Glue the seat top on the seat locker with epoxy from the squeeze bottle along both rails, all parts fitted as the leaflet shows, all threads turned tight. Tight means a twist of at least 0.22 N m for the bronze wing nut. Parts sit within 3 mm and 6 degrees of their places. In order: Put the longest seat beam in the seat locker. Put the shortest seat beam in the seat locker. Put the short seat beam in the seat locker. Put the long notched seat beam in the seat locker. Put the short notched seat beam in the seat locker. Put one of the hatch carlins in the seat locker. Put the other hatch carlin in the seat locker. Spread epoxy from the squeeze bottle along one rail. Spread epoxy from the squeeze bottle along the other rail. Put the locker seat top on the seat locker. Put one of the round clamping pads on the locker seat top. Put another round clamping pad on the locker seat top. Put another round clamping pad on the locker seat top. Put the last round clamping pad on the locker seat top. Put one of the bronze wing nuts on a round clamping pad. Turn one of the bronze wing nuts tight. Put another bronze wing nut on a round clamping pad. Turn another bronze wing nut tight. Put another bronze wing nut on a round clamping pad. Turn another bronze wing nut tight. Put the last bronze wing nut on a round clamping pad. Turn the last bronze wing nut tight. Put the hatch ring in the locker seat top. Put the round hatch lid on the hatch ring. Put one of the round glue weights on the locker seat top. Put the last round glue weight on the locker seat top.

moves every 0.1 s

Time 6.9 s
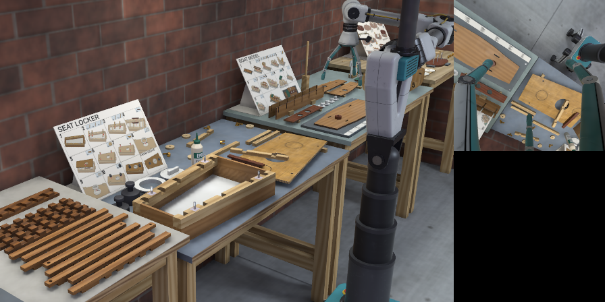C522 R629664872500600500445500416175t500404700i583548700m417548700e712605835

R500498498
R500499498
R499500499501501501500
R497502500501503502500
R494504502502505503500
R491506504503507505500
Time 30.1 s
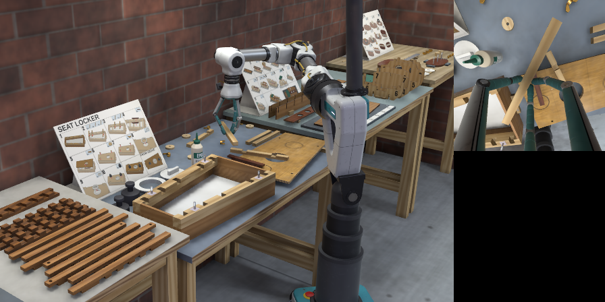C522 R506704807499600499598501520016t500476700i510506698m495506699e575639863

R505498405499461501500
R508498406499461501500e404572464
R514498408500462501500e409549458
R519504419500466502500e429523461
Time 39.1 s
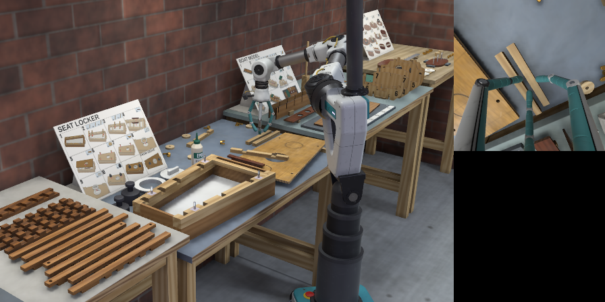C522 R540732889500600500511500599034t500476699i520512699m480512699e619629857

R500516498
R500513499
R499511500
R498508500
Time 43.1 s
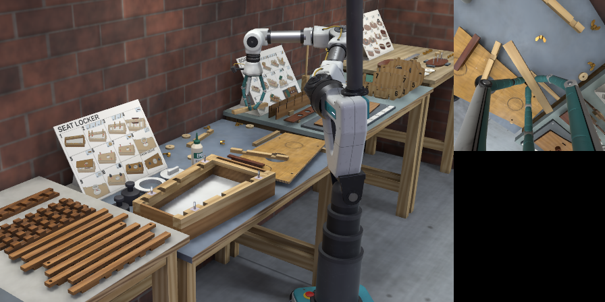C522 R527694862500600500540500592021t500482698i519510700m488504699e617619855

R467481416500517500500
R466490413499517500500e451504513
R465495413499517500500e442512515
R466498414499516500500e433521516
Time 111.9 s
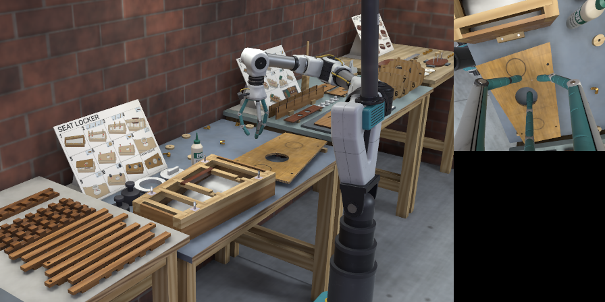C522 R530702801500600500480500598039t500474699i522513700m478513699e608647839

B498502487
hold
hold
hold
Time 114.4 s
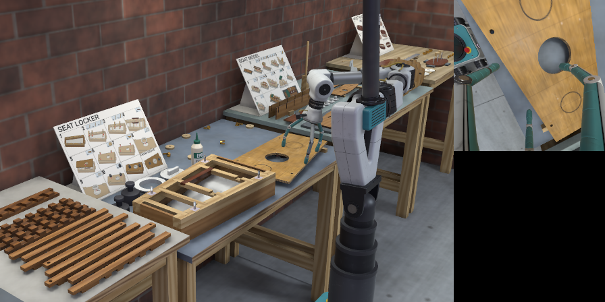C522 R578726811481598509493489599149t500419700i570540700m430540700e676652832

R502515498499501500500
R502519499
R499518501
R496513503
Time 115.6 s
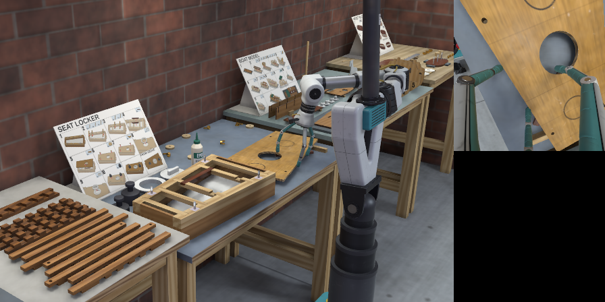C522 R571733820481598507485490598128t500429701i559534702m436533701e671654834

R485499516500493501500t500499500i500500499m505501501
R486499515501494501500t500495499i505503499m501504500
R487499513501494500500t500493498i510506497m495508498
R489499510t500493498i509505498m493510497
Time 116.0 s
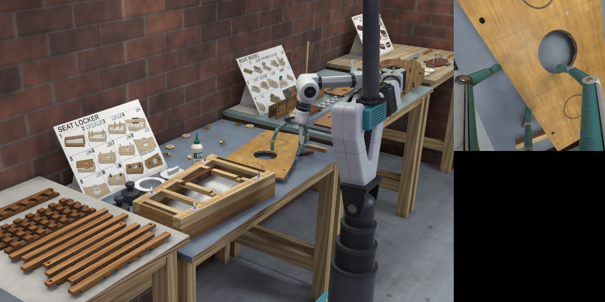C522 R567733824480598506479490597141t500422700i566538700m432536700e669655835

R493498506500497500500m494510498
Rt500497500m497507499
R499498500m500505500
Rm502503500
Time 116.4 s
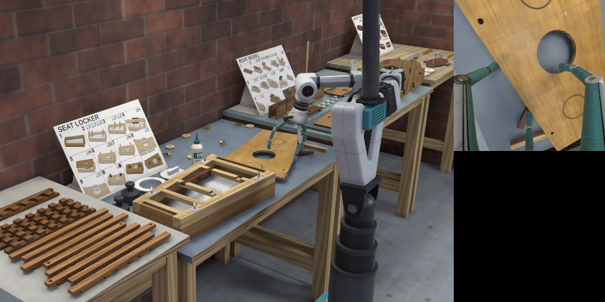C522 R565733826480598505477490597153t500418699i569540699m426543699e667656835

Rt500501500
Rm503500500
Rm504500501
R501495497m504499501
R502490497m505499501
R503479496m505498501
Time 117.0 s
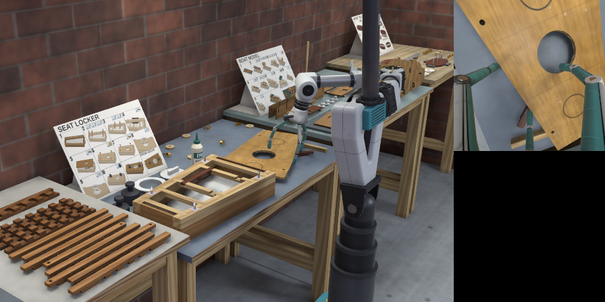C522 R566731826480598505477490597150t500419699i569540699m429542699e668655835

R506471498500501500500t500504500i497498500m504497501
R518469508496511500500t500509500i492496500m506495500
R533474520492524500500t500513500i489494500m509493500
R549484533488537499500t500513500i489494500m510493500
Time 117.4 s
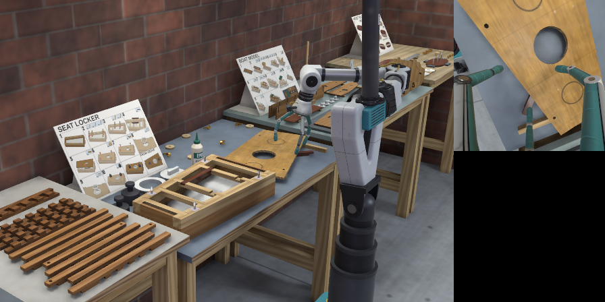C522 R572723829481598503490495599127t500431699i560535699m439536699e672653833

R559494541486545499500t500513500i489494500m510493500
R560502542485546498500t500513500i489494500m510494500
R556507539486543498500t500513500i489494500m511494500e541491474
R540513528490531498500t500512500i489494500m511494500
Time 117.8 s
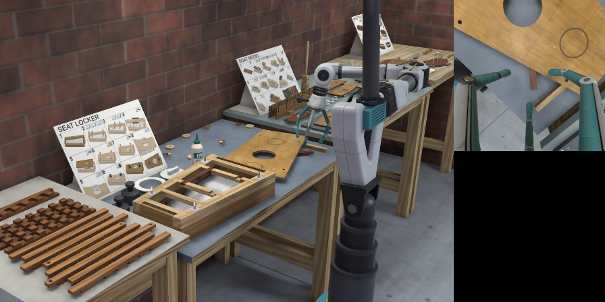C522 R589724841482598497537510593094t500448699i546527699m452528699e688649825

R524516516494519498500t500512500i490494500m511494500
R510514506t500512500i490494500m510494500
Rt500512500i490494500m510494500
Rt500512500i490494500m510494500
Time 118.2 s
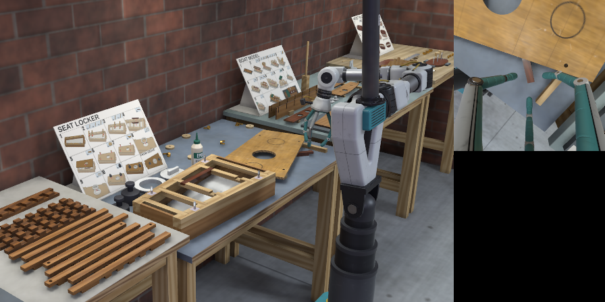C522 R593728844483598495547513587063t500465699i533519699m465520699e691649823

R500500498501500500500t500511500i490494500m510494500
R500499498t500505500i496497500m510494500
Rt500503500i496497500m504498500
Rt500501500i499499500
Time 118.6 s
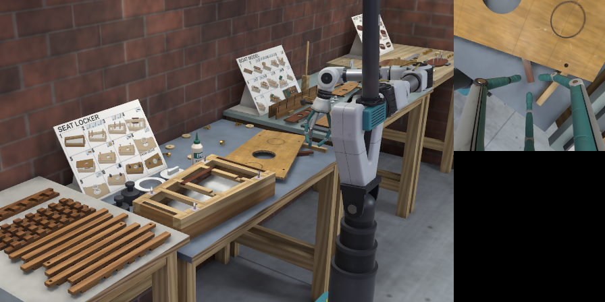C522 R593728844483598496547512587044t500473699i525514699m475514700e691649822

R500501499500501500500t500509498i489493497m510495497
R499508498500502500500t500501500i499500500m501499500
R497515498t500506499i492496498m509495498
R496521497500502500500t500497501i503502501m498501501
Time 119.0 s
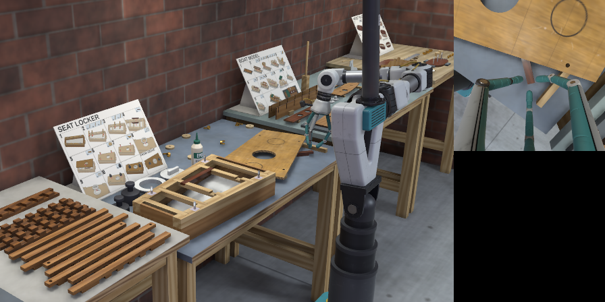C522 R593731844483599496548512587029t500479698i518511698m482511698e691649823

R496522497i502501501m498501501
R496519497
R498514497
R499508498
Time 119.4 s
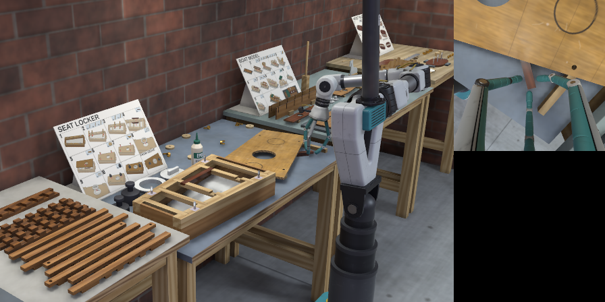C522 R592737843483598496549512586037t500475699i522513699m478513699e689650824

hold
hold
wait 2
Rt500504500i496498500m504498500
hold
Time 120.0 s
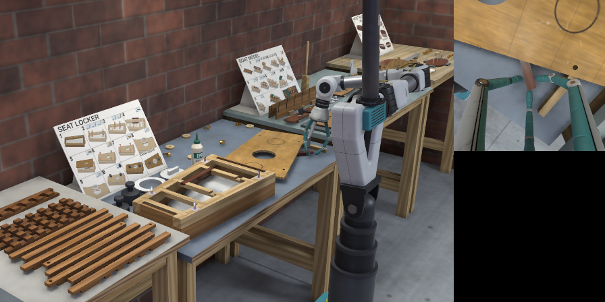C522 R592738843483598496549512586035t500476699i521512699m479512699e689650824

Rt500504500i496498500m504498500
Rt500504500i496498500m504498500
Rt500504500i496498500m504498500
Rt500504500i496498500m504497500
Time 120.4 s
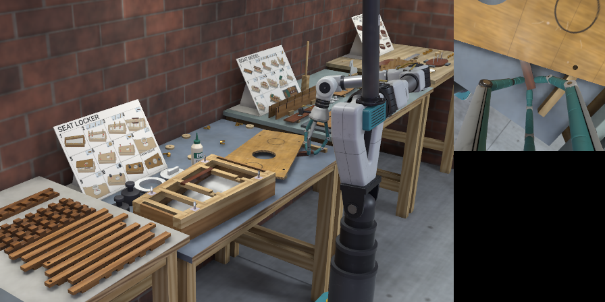C522 R592738843483598496549512586024t500482699i516510699m484510700e689650824

Rt500501499i498499499m502499499
Rt500505498i493496497m507496497
hold
Ri493496498
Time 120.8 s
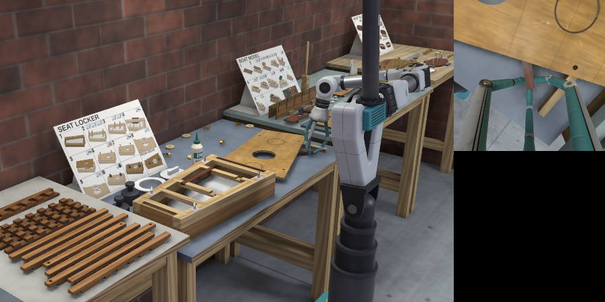C522 R592738843483598496549512586020t500484698i515509699m487507698e689650824

Rm503499499
Ri495494498m501500500
hold
hold
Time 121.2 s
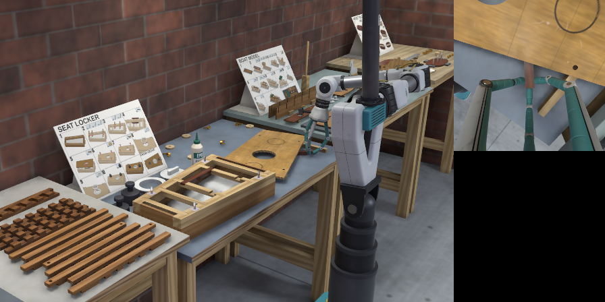C522 R592738843483598496549512586019t500484698i514509699m488507698e689650824

R502499498500495500500t500503499i497495498m501501500
R505499497500490500500i498495499m500501501
R509499496500482500500
R512498495500476500500m502498499
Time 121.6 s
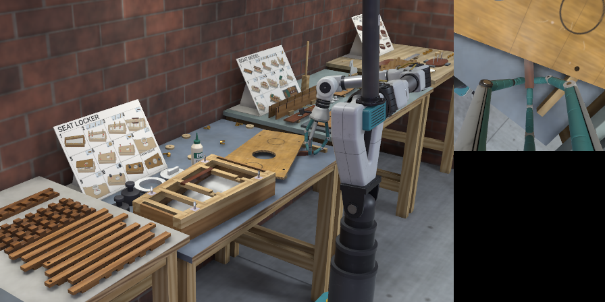C522 R593738843484598494542512590019t500483698i514509699m488508699e689649824

R514498494500472500500
R514498493500471500500
R514499493500471500500t500503500m500499500
R513498494500473500500
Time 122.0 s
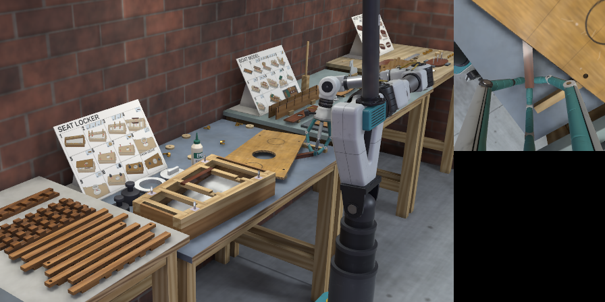C522 R597738841486598490514512598019t500483699i515509699m488507698e691649822

R512499495500477500500
R509498496500481500500
R506499496500487500500
hold
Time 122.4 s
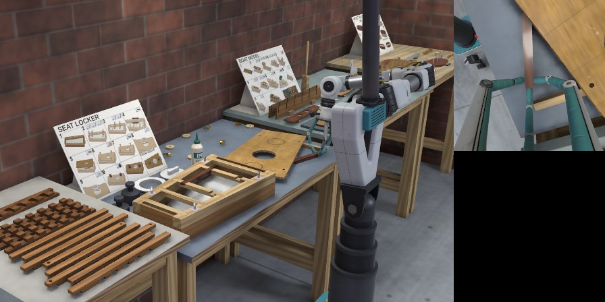C522 R601738840488598487491512599019t500483699i515508699m488507698e692648822

Rm501501500
hold
hold
Rt500503499i498497499m501499499
Rt500501500i499499500m500499500
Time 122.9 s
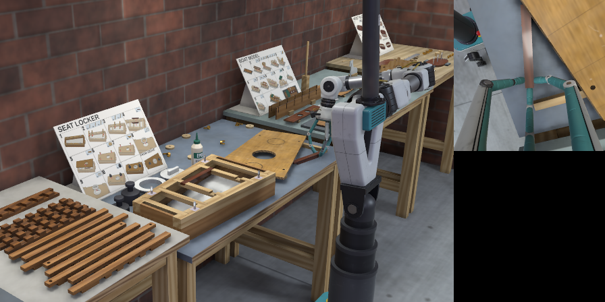C522 R601738840489598487489512599019t500483699i515509699m489508698e692648822

R500498499t500499500i501500500m499500500
Rt500498500i501500500m498501500
Rt500498500i502501500
Rt500498500i502501500m497502500
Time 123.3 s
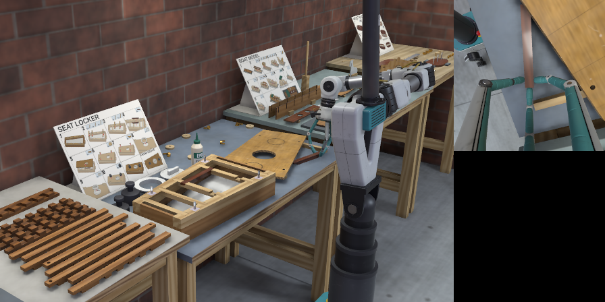C522 R601738840489598487489512599023t500481699i516509699m487508698e692648822

Rt500495500i505503500m494504501
Rm493504501
Rt500497500
hold
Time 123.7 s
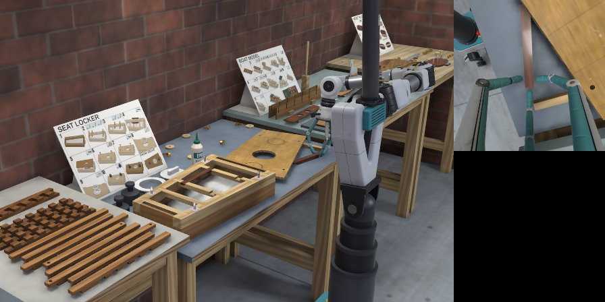C522 R601738840489598487489512599035t500476699i521512699m480512699e692648822

Ri501500500
Rm499500500
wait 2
R500497498
R500491498
R500484498500502499500t500499500i501501500m499500500
R498476497499512498500
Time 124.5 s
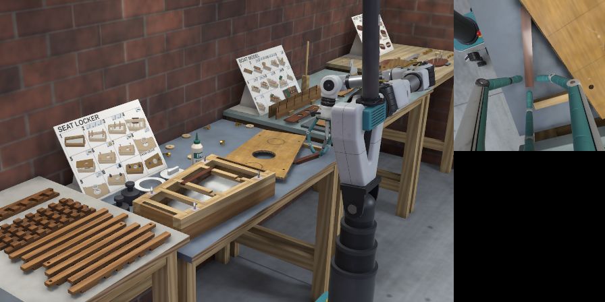C522 R601736840489598487489512599037t500475700i522512699m479512699e692648821

R497473495498524496500t500498500m499501500e501502500
R494475493498537494500t500499500m499501500
R493480492498545492500t500499500i501501500m499501500
R492486491498550492500t500499500
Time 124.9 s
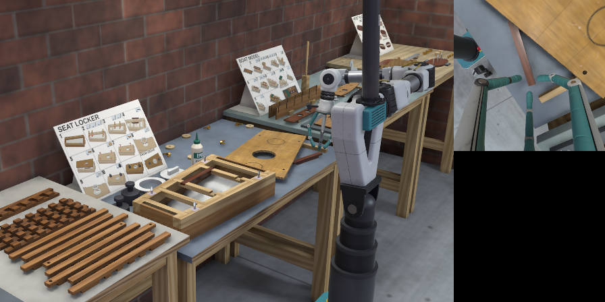C522 R600729838490599488521514597040t500474700i523513699m477513699e692648822

R492489491498553492500t500498500i502501500m498501500
R492492490498555492500
R492492490498556493500t500498500
R491493490499556493500t500499500
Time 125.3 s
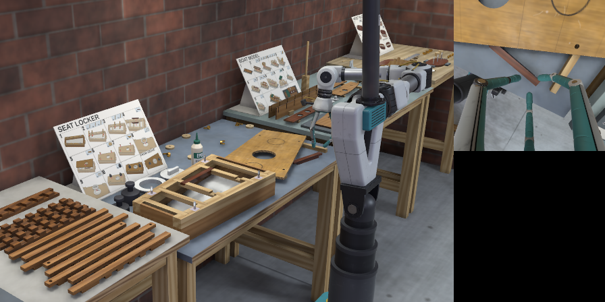C522 R598727836493599491570512570044t500471700i524514699m475514699e690649823

R491493490499557493500t500499500i501501500m499501500
R491493490500557494500
R492494490500557494500t500499500i502501500m498501500
R491494490501557495500t500499500
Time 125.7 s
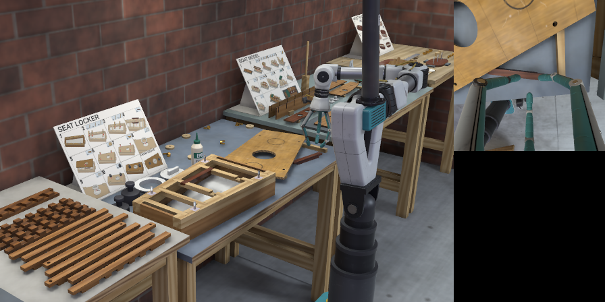C522 R595725834495600494598506518047t500470700i526515699m474515699e687649825

R492494490501557495500t500498500i502501500m498501500
R492494490501556495500
R492495490501555496500t500498500
R492497490501552497500t500499500
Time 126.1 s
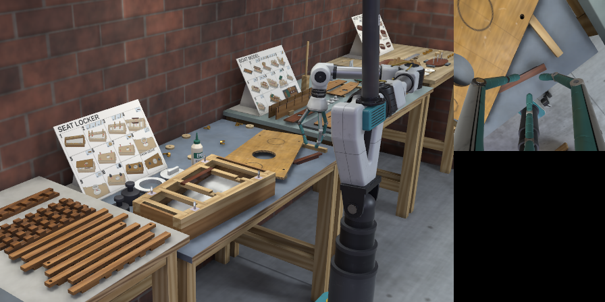C522 R593724831498600497591501460051t500468700i527516699m473516699e683651828

R492499492502548497500
R494506494502536498500
R497512495501524498500
R499511497
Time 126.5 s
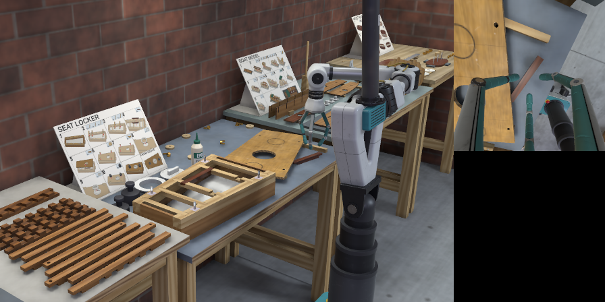C522 R591725830500600500566500425051t500468700i527516699m472516699e680652830

R500507498
hold
hold
R500499498
hold
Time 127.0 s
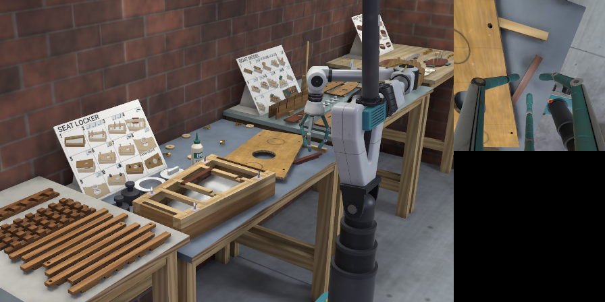C522 R591727829500600500563500422051t500468700i527516699m472516699e679652830

R500499498t500501500
R499503498
R498508497
R498516497t500505499i494496499m506496499
R497521497501499501500t500501500i499499500m501499500
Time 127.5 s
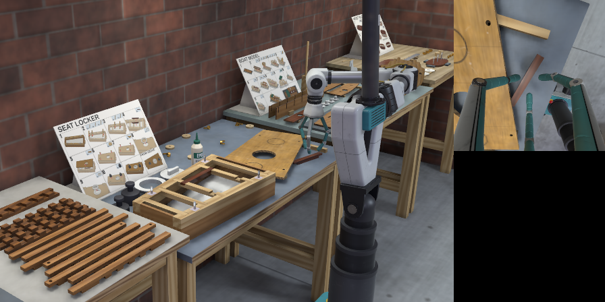C522 R590730829500600500563500422044t500471699i525514699m475514699e679653830

R498522497t500504499i495497499m505497499
R499520498t500498501i502501501m498501501
R500516498500500500500
R500513498
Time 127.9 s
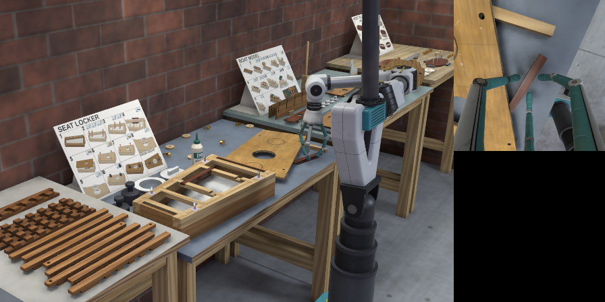C522 R590737829500600500563500423047t500470700i526515700m474515700e678654830

R500508499m499501500
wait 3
R500499498
hold
Rt500504500i497498500m503498500
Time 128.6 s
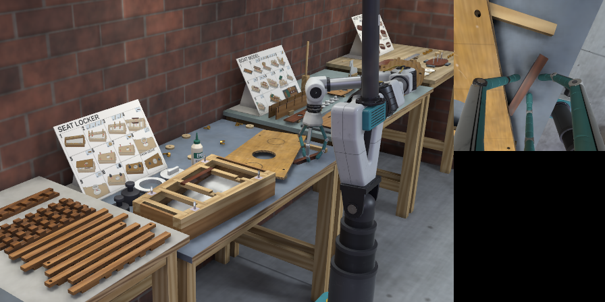C522 R590738829500600500563500422048t500470700i526515700m474515700e678654831

Rt500506500i495497500m505497500
Rt500506500i495497500
Rt500506500i495497500m505497500
Rt500506500i495497500m505497500
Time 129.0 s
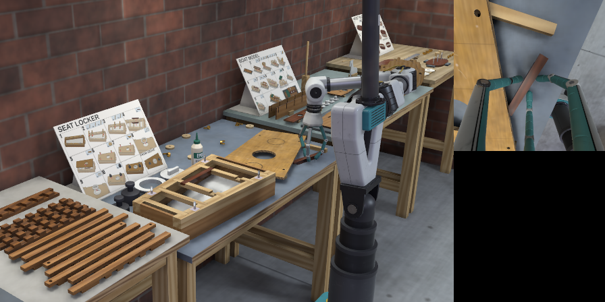C522 R590738829500600500563500422034t500477700i520511700m479512700e678654831

Rt500506500i495497500m505497500
Rt500502500i495497500m505497500
Rt500501499i500500499m505497499
Rm505496499
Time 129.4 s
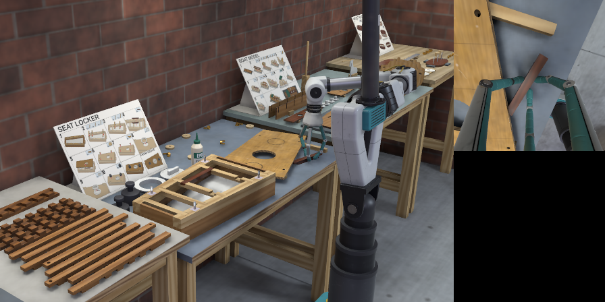C522 R590738829500600500563500422026t500479700i516510700m485510700e678654831

Rm505496499
Rt500503499i498498499m502498499
Rt500507498i494496498m504497498
Ri494496499m503497498
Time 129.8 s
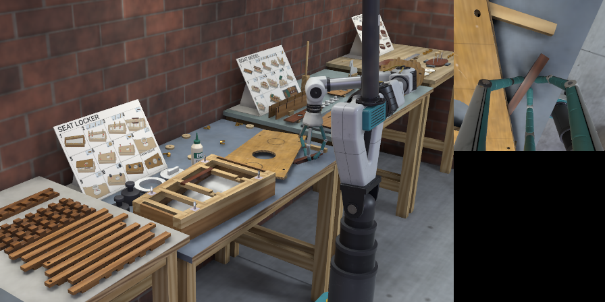C522 R590738829500600500563500422024t500480700i516510699m487509699e678654831

Ri497497500m503496499
Rt500505499i499497500m502495499
hold
hold
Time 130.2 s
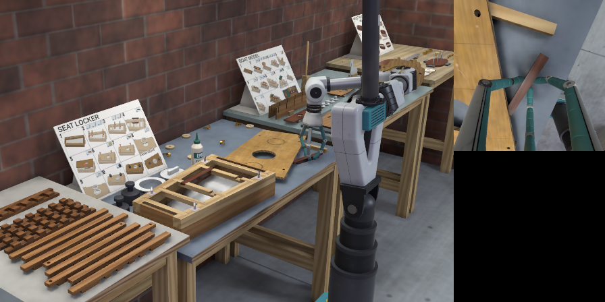C522 R590738829500600500563500422022t500480700i514509699m488509699e678654831

R505498499500497500500
R510497499500495500500
R515491499500493500500
R515482498500493500500m501494499
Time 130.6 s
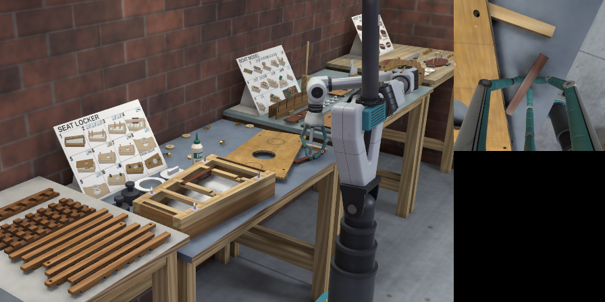C522 R592738829500600500566500425022t500480700i514509699m487509699e680653829

R508467495500494500500
R498454490i500496500
R484445477500497500500
R471443463500497500500
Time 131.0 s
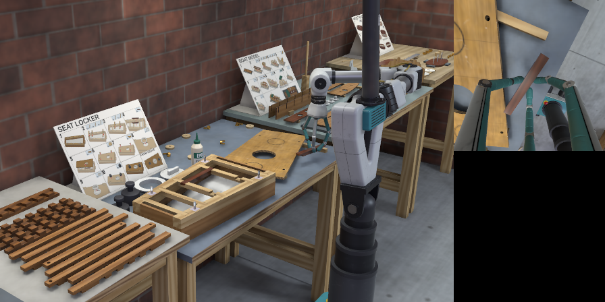C522 R593727827499600500570500429022t500479700i514509699m487508699e682651829

R458451449500497500500
R450462439500496499500e429514530
R445474433e416515530
R443481430500497499500e406513525
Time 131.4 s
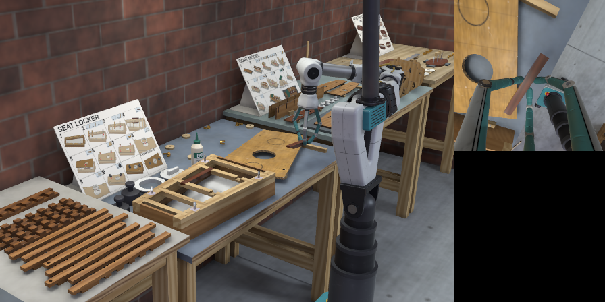C522 R579714810499600500572500431022t500479700i514509699m487508699e662656837

R443486429500497500500
R442487428500497500500e396507509
R443489428500496500500e396495500
R442489427e399482493
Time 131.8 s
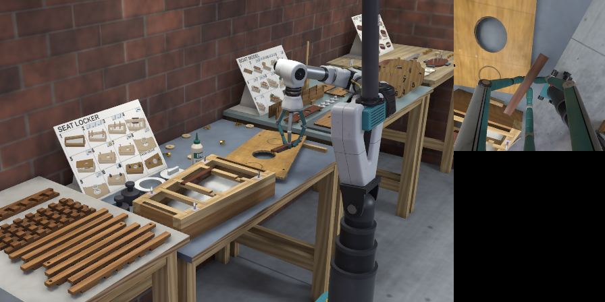C522 R561710789500600500575500433022t500479700i514509699m487508699e629658841

R442489428500497500500e402474484
R443489428500497501500e405478475
R443489428500497501500e409483468
R443489428500497501500e413488461
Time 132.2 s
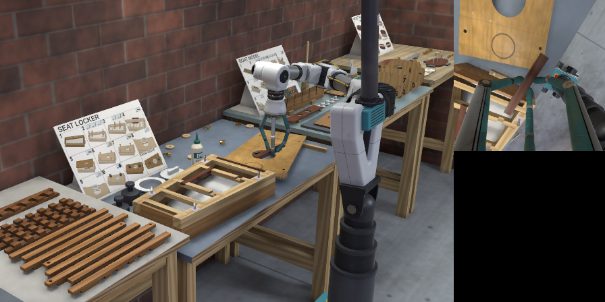C522 R543707767500600500577500436022t500479700i514509699m487508699e597651834

R442489428500497501500e418489455
R442489428500497501500
R442489428499497501500
R442490428499496501500
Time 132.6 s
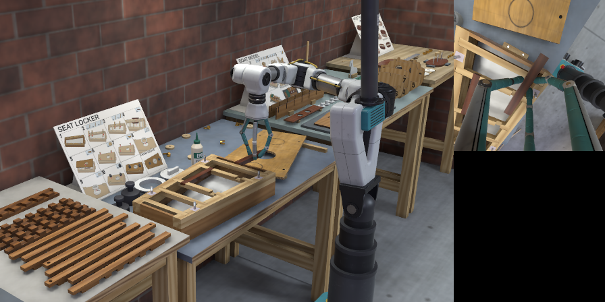C522 R525704746500600501579500438022t500479700i514509699m487508699e571647819

R443491430
R447496433500497501500
R459508447
R473521464500498501500
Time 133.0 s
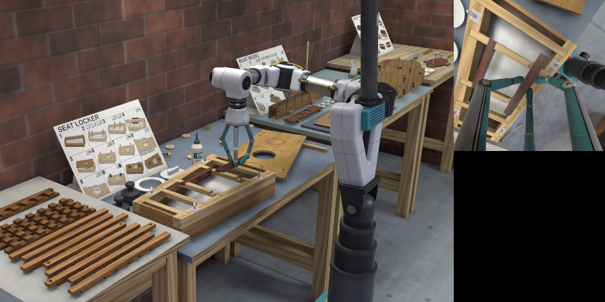C522 R509702725501600500581500441022t500479700i514509699m487508699e554645800

R486528481
R494527492
R499519497
hold
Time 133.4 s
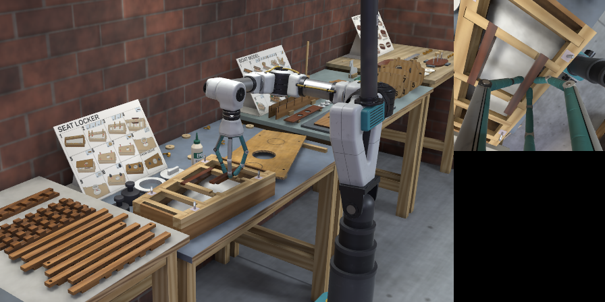C522 R505711721500600500581500442022t500479700i514509699m487508699e551649796

hold
hold
hold
hold
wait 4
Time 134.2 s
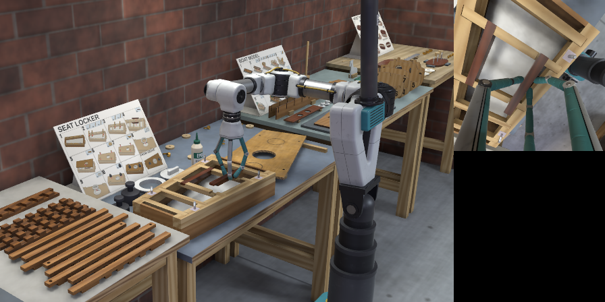C522 R505712721500600500581500442022t500479700i514509699m487508699e551649796

R500501499
R500503499
R500505499501499500500
R500507499
R500507498
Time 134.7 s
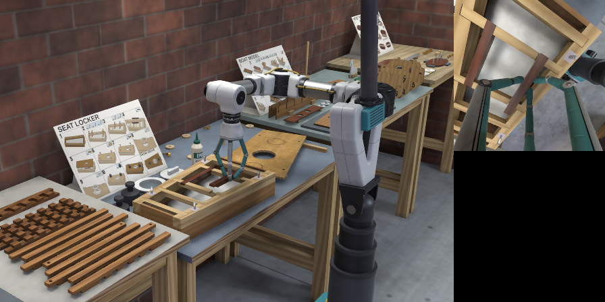C522 R505713721500600500582501442022t500479700i514509699m487508699e551650796

R500507498
R500507498
R501507499
R501507499
